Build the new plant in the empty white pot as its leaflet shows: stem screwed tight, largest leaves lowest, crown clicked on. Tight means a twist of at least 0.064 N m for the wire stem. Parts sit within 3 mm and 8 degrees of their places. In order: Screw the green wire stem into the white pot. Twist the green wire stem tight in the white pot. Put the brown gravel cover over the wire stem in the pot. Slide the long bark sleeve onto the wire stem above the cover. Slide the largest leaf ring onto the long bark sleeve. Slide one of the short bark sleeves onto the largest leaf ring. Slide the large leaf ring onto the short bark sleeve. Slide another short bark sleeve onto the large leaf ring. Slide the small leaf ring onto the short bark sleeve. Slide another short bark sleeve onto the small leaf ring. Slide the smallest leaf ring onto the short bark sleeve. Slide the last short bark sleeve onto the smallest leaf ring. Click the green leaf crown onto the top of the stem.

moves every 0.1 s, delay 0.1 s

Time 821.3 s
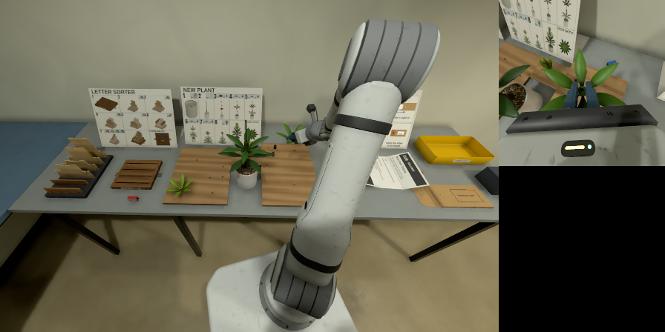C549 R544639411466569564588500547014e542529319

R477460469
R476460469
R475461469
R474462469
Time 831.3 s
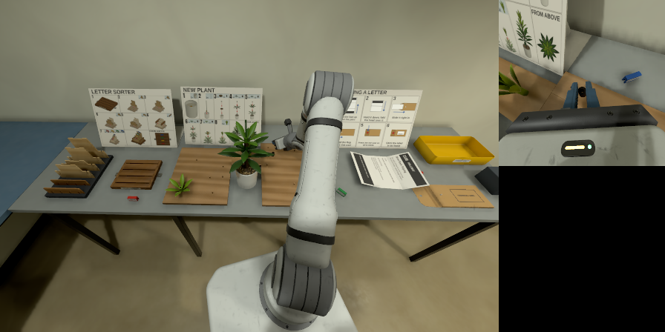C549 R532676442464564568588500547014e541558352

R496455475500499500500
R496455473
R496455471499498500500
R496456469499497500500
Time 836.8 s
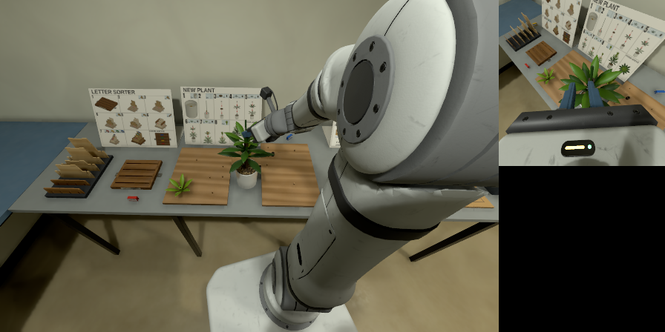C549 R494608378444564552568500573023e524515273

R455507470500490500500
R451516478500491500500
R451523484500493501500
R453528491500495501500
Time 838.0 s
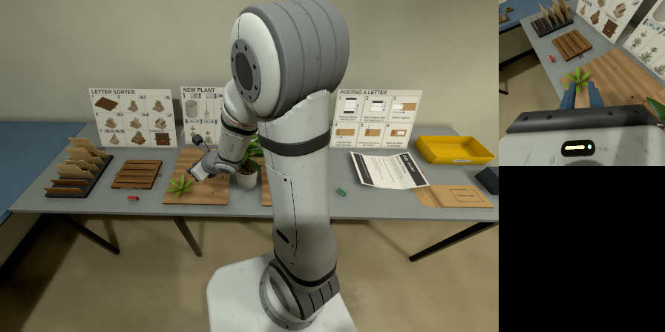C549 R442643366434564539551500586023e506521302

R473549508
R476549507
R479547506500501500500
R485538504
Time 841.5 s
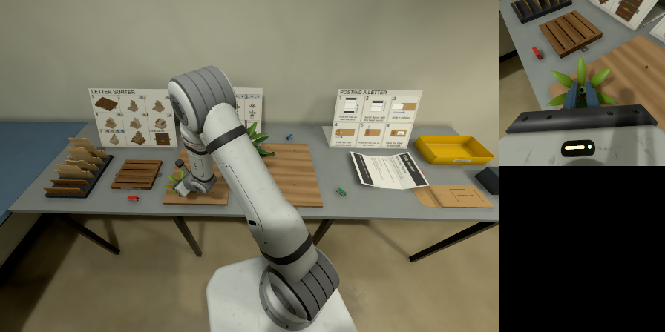C549 R421673374435564541552499585014e476548328

R515450497
R521449496
R525450496
R529453496
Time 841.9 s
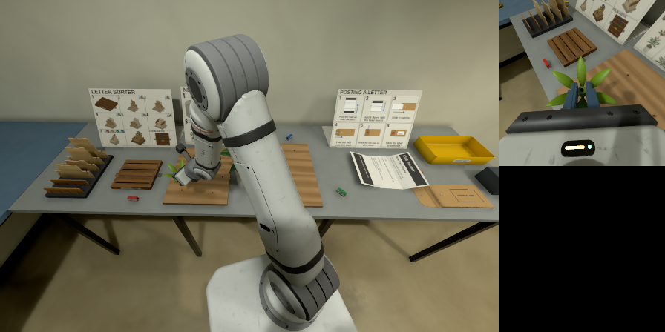C549 R428653373435564541552500585014e489533317

R532455496
R535457497500500501500
R536459497
R538462497
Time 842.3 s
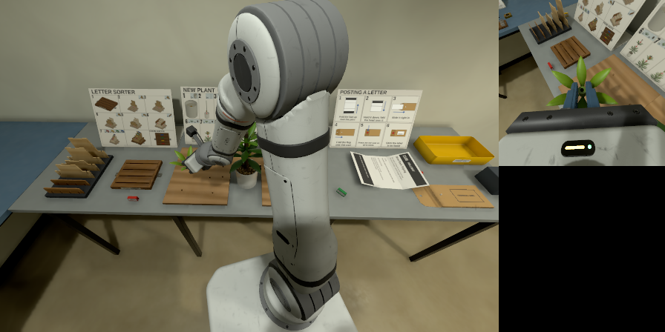C549 R442633371434563541552500585014e506521301

R538464498
R540466499
R542467501
R544468502
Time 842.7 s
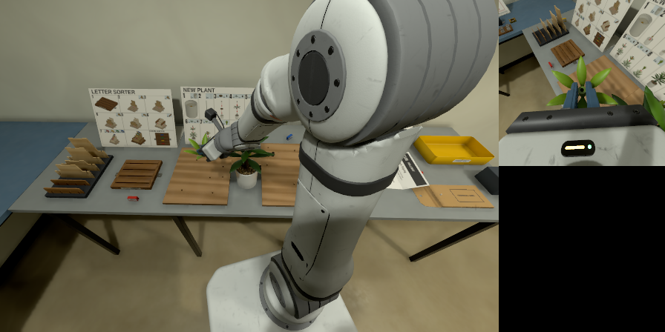C549 R458618370434563541553500585014e519516285

R546470503
R547472505
R548474507
R548477510
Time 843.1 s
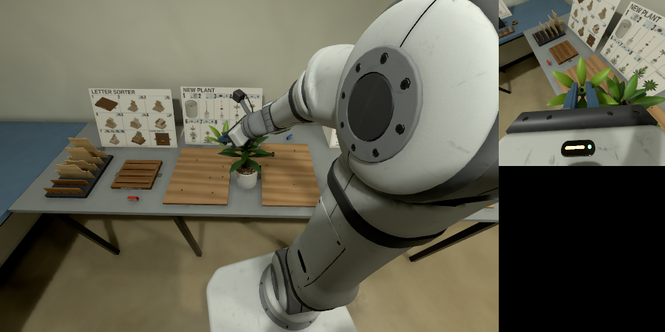C549 R478605371434563541553500585014e524515272

R549479513
R549482518500500499500
R546485521
R538488523
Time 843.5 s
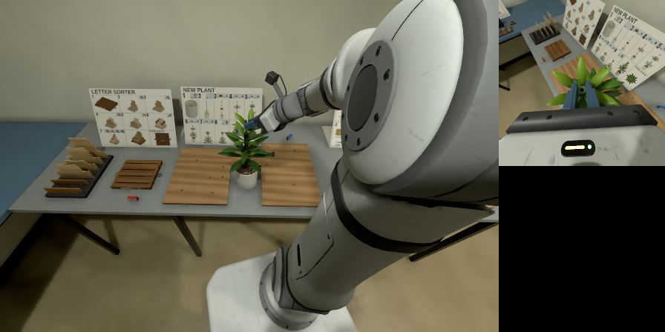C549 R499597377435564541553500585014e524515271

R528491523
R516494518500500499500
R506496512
R502498506
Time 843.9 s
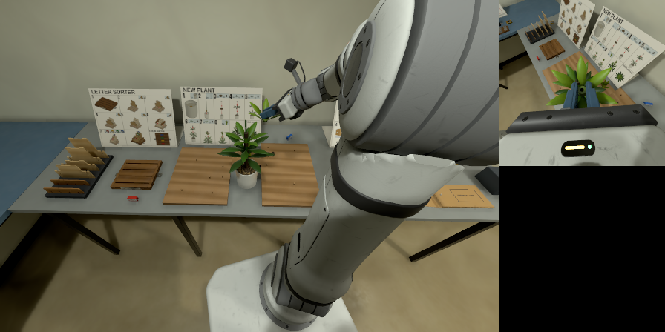C549 R510594385435564541553500585014e526515279

hold
hold
hold
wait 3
R493499502
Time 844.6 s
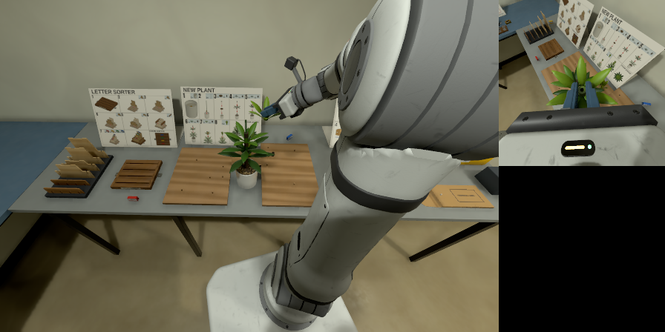C549 R510593386435564541553499585014e526515280

R485499503
R477500504
R473500505
R473500505499500501500
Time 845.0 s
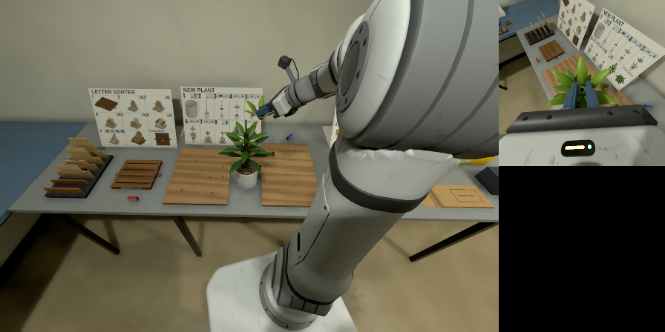C549 R504593387435564541553499585014e526515280

R475501505
R483504503
R491507501
R497509500
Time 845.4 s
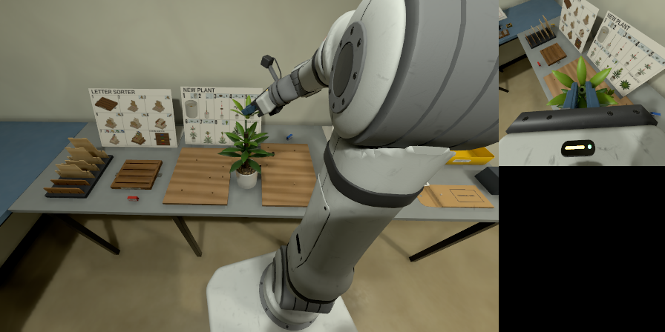C549 R494594389435564540553500585014e525515282

R499511501
R500518501
R500525500
R500527500
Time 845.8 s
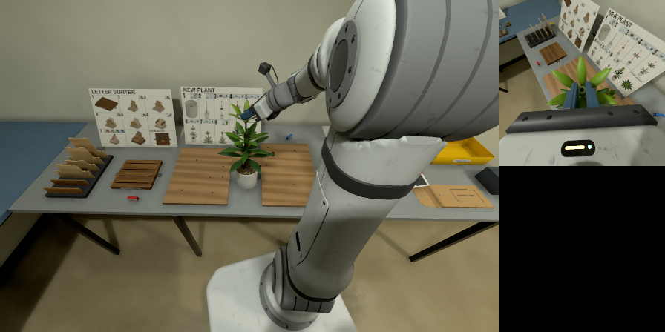C549 R493600390435564540553500585014e525516285

R500524500
R500517500
R501510500500500500510
R500504499500500500509
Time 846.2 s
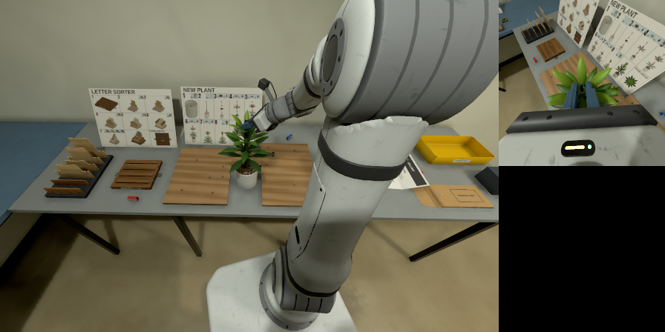C549 R493610389435564540553500585014e525517290

hold
hold
hold
hold
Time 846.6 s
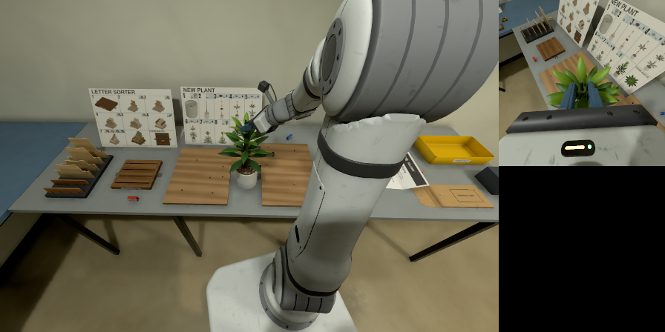C549 R493610389435564540553500585022e525517291

R505496497
R510490495500500500503
R516483492
R521478492501500500500
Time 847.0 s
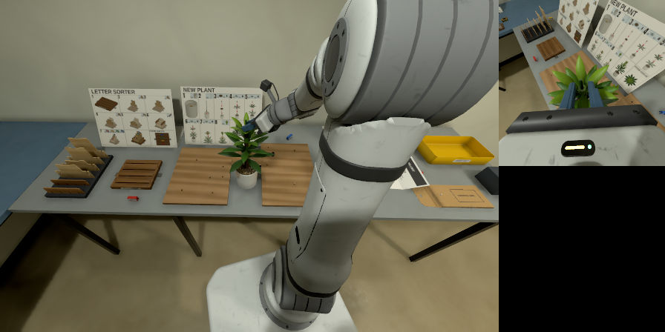C549 R495609388435564540553500585023e526516288

R530475498501500501500
R537477506501500503500
R541492515
R541509520501500501500
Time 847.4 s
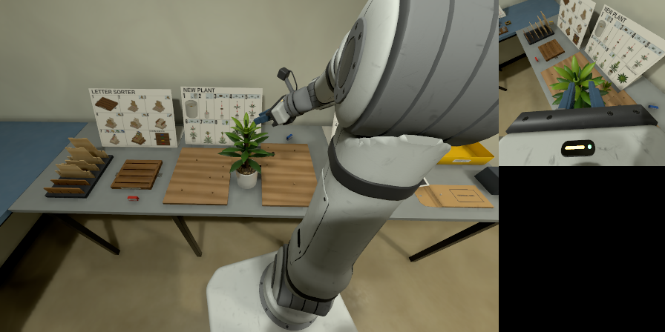C549 R507599387433562541553500585025e527516284

R537525523501501501500
R532534523
R527540522500502500500
R522542522
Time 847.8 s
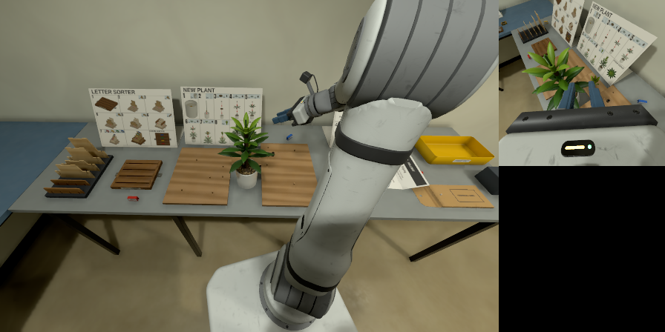C549 R523607396432561542553500585025e534519299

R518545520500502499500
R516546520
R514548520500502499500
R511548520
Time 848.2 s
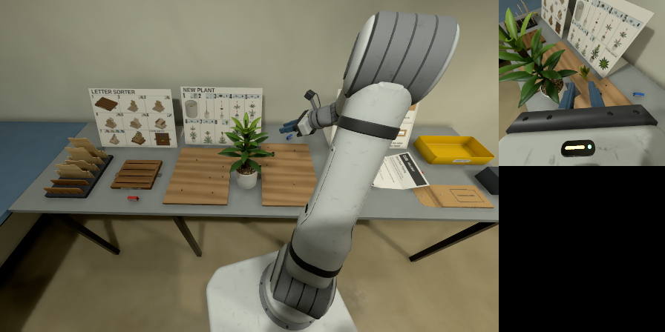C549 R532626405434561543555500584025e543527316

R509548519499502499500
R507548518
R504549519500502499500
R501549519500502498500
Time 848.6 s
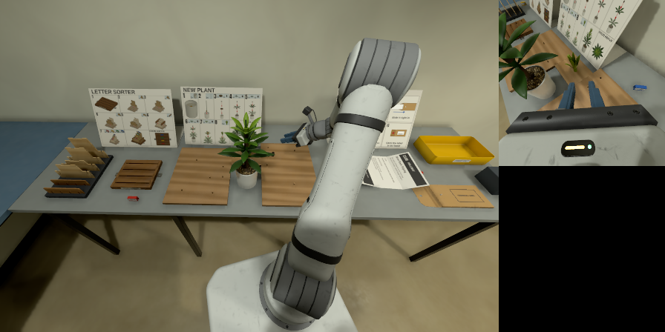C549 R536647413435562544557501582025e549539331

R499547518499502498500
R497543517499502499500
R496535514500502499500
R495525511
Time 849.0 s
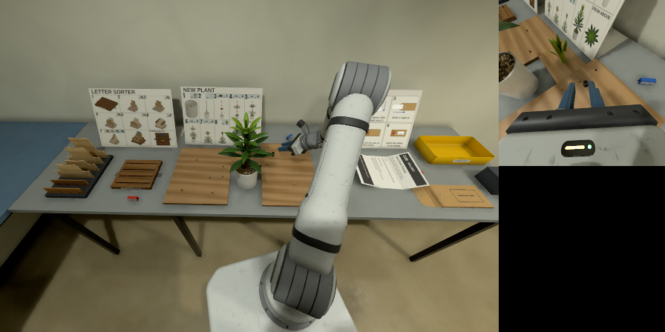C549 R536667420437564545558501581025e552553345

R497514506500501499500
R498508503
R499503501
R499501501
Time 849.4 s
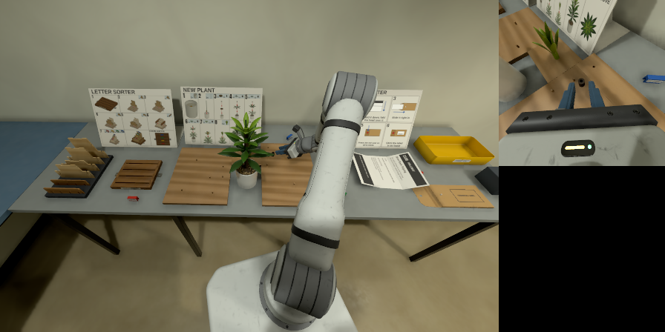C549 R534675424438564546559500580025e552558349

hold
hold
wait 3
R497503502
R494507504
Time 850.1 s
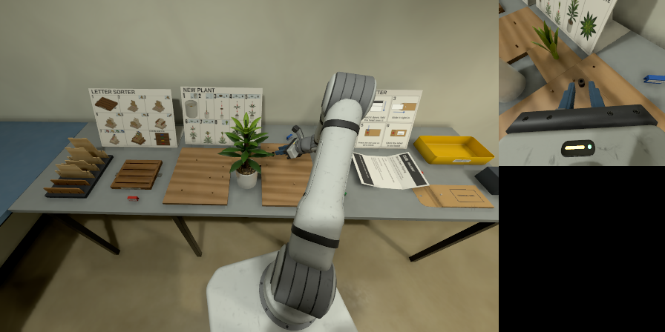C549 R534675424438564546560500580025e552559350

R491510506
R489511506
R490510506
R491509506
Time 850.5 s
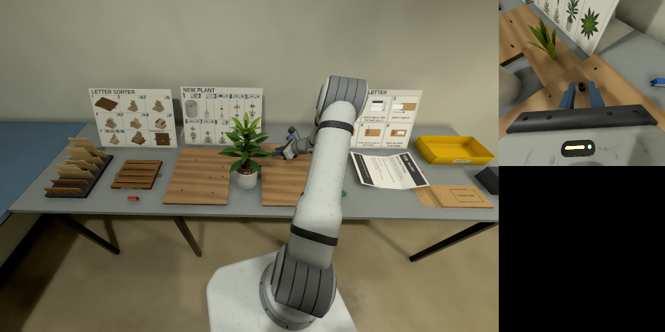C549 R530680426438564546559500580025e550562352

R493507504
R496504503
R499501502
hold
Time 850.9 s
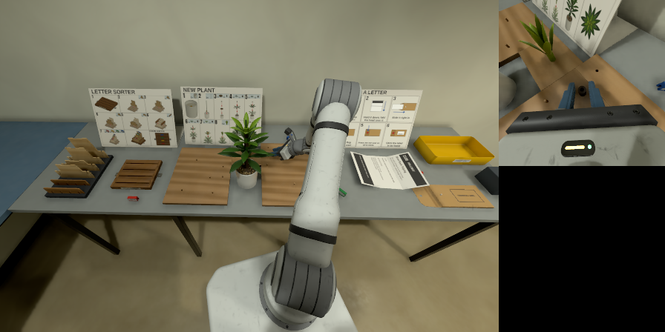C549 R527682428438564546559500580025e548564354

hold
R500499499500501500475
hold
R500500500500500500500
hold
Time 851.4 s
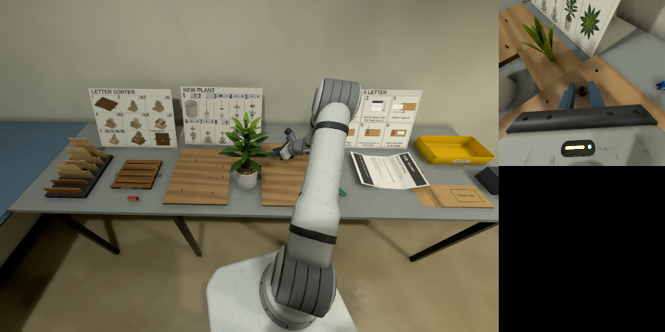C549 R527682428439564546560500580022e548564354

R500500500
hold
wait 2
R500493500
R500485499
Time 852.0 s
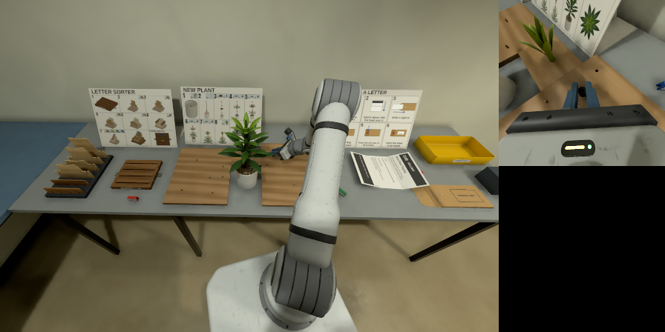C549 R527682428439564546560500580014e548564354

R499473497
R499465494500501501500
R499456489500502501500
R499451484501502501500
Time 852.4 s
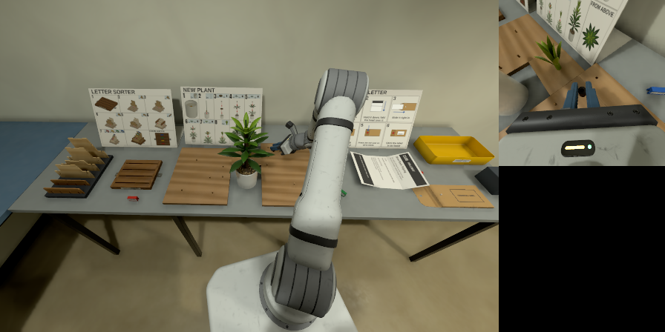C549 R527670426439564547561500579014e547557349

R498448480501502501500
R498448478
R498449476500501500500
R498450475500502500500
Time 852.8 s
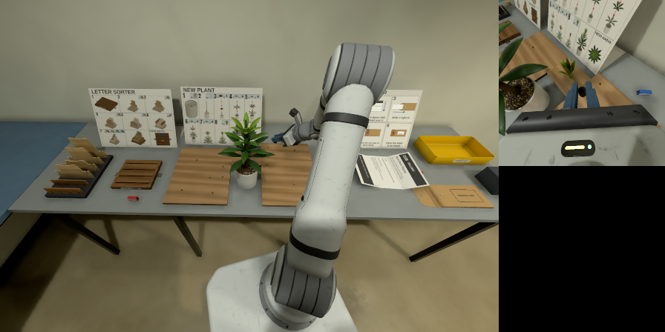C549 R526648418440563549563500577014e544540335

R497451473500502501500
R496451473500502501500
R495452472
R494452471499501500500
